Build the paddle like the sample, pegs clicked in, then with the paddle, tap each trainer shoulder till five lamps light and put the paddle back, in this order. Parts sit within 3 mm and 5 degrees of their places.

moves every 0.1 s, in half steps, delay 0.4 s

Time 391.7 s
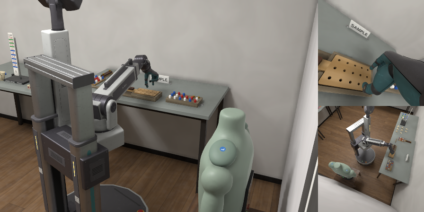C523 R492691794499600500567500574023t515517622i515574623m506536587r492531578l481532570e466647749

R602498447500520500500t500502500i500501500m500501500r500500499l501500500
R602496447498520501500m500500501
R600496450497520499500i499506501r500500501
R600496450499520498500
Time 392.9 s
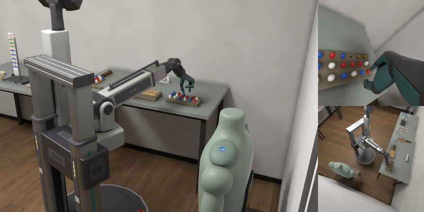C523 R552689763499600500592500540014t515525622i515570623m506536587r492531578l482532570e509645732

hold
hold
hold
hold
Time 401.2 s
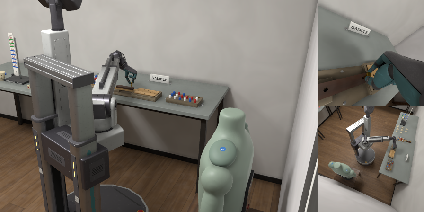C523 R455694814500600500593500538000t515536622i516561622m507533570r493528564l483531557e430648775

hold
hold
hold
hold
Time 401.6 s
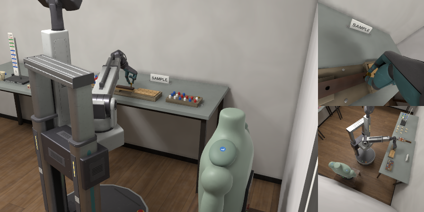C523 R455695814495600497592506538000t515536622i516561622m507533570r492528564l483531557e432647777

hold
R504500498
R504502498
R504504498
R502506499
R502508499
R502508499
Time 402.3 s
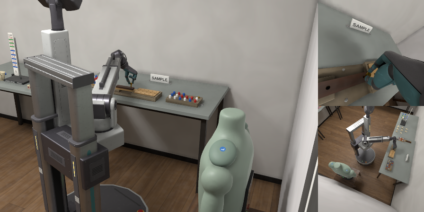C523 R455695814495600497592506538000t516536622i516561622m507533570r492529564l483531557e432647777

hold
R503502501
hold
hold
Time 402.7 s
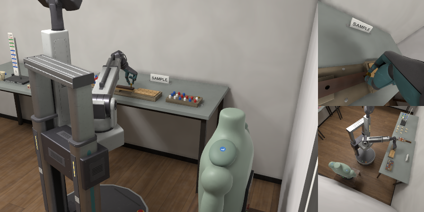C523 R455696814495600497592506538000t516536622i516561622m507533570r492529564l483531557e432648777

R504502498
R504504498
R504506500
R503506501t500511496
R502508499
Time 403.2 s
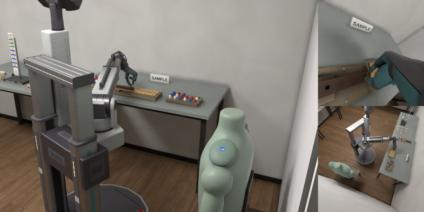C523 R455697814495600497592506538000t516536622i516561622m507533570r492529564l483531557e432649777

R502508499
R502508499
R502510499
R502510499
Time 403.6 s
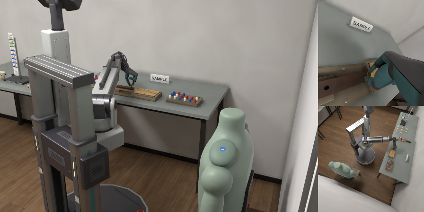C523 R455697814495600497592506538000t516536622i516561622m507533570r492529564l483531557e433650777

R502508499
R502506499
hold
hold
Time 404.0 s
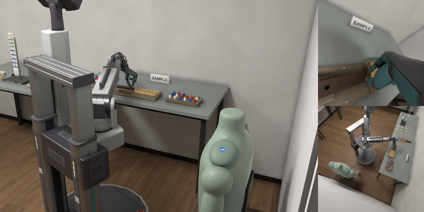C523 R455699814495600497592506538000t515536622i516561622m507533570r492529564l483531557e433651776

Rt501505498i500495499r500500499l501500500
Rt500499500i500499500r500500501l501500500
R502500499499500498500i500501500r499500500l500500501
R501490497501500497500r500500499l500500501
R500482496504500494500t500499500r500500499
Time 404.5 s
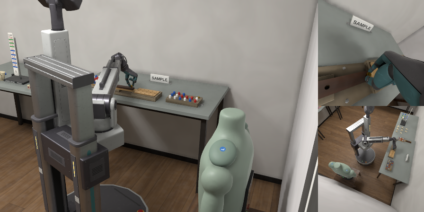C523 R455699814495600497592506538000t515536622i516561622m507533570r492529564l483531557e433651776

R500480494504502494500
R498486496502502495500i500501500m500500503r500500502l500500502
R500494500501500497500t500496500i499504501m500502506r500501506l500501505
R502500499t500495500m500502508l500501506
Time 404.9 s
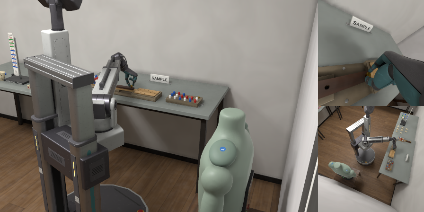C523 R455698814496600498593504538000t515535622i516563622m507533570r492528565l483531557e432651776

Rm499502511l500501509
Rr499501503l500500505
Rt502514499i505487498l500500503
Ri505485497m500501502
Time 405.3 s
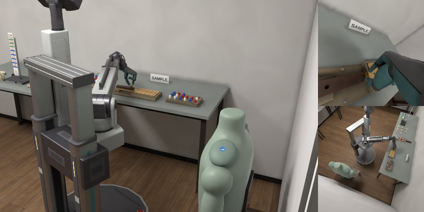C523 R455696813500600500593500537002t514532622i516565623m507534574r492529569l482531560e430650775

hold
Rt501504499
hold
hold
